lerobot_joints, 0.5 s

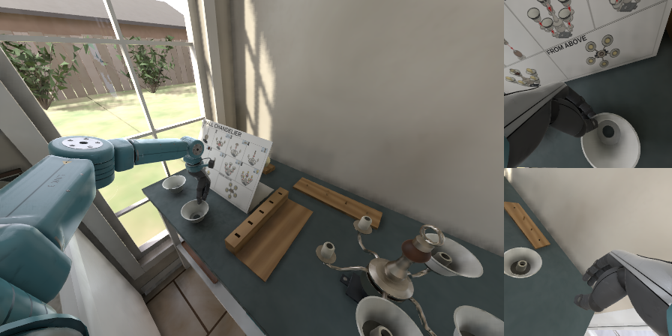R joints 139 73 -108 102 86 -73 29, 539 -403 309, 0 0 -100, 100 0 0, 30, tips 15 24 125, 21 69 125, 4 69 125. L joints 101 58 -109 66 99 -73 23, 508 450 48, -60 -18 -78, -75 -22 63, 0, tips 16 -39 124, 21 -52 125, 4 -52 125. Torso joints 225. Base. Head 28 34. Camera 181 42 536, 73 39 -57, 47 -88 0
{"right_j1.pos": 139.1, "right_j2.pos": 73.2, "right_j3.pos": -108.3, "right_j4.pos": 101.7, "right_j5.pos": 86.4, "right_j6.pos": -72.6, "right_j7.pos": 29.2, "right_grip.pos": 31, "right_thumb_x.pos": 15.0, "right_thumb_y.pos": 24.3, "right_thumb_z.pos": 124.6, "right_index_x.pos": 20.8, "right_index_y.pos": 69.1, "right_index_z.pos": 125.1, "right_middle_x.pos": 4.5, "right_middle_y.pos": 69.1, "right_middle_z.pos": 125.2, "left_j1.pos": 100.8, "left_j2.pos": 57.7, "left_j3.pos": -109.5, "left_j4.pos": 66.0, "left_j5.pos": 99.0, "left_j6.pos": -73.2, "left_j7.pos": 23.5, "left_grip.pos": 0, "left_thumb_x.pos": 15.5, "left_thumb_y.pos": -38.8, "left_thumb_z.pos": 123.5, "left_index_x.pos": 20.7, "left_index_y.pos": -52.1, "left_index_z.pos": 124.7, "left_middle_x.pos": 3.7, "left_middle_y.pos": -52.5, "left_middle_z.pos": 124.9, "t1.pos": 224.8, "forward.pos": 0.0, "left.pos": 0.0, "turn_left.pos": 0.0, "pan.pos": 28.2, "tilt.pos": 34.4}

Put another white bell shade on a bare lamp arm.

{"right_j1.pos": 139.1, "right_j2.pos": 73.3, "right_j3.pos": -108.3, "right_j4.pos": 101.7, "right_j5.pos": 86.4, "right_j6.pos": -72.6, "right_j7.pos": 29.1, "right_grip.pos": 31, "right_thumb_x.pos": 14.9, "right_thumb_y.pos": 24.4, "right_thumb_z.pos": 124.6, "right_index_x.pos": 20.7, "right_index_y.pos": 69.0, "right_index_z.pos": 125.1, "right_middle_x.pos": 3.6, "right_middle_y.pos": 68.6, "right_middle_z.pos": 125.4, "left_j1.pos": 105.8, "left_j2.pos": 59.4, "left_j3.pos": -107.5, "left_j4.pos": 70.0, "left_j5.pos": 97.8, "left_j6.pos": -79.4, "left_j7.pos": 25.5, "left_grip.pos": 0, "left_thumb_x.pos": 16.5, "left_thumb_y.pos": -49.4, "left_thumb_z.pos": 119.5, "left_index_x.pos": 20.4, "left_index_y.pos": -44.5, "left_index_z.pos": 121.8, "left_middle_x.pos": 4.0, "left_middle_y.pos": -47.5, "left_middle_z.pos": 122.4, "t1.pos": 224.8, "forward.pos": 0.0, "left.pos": 0.0, "turn_left.pos": 0.0, "pan.pos": 28.2, "tilt.pos": 34.5}
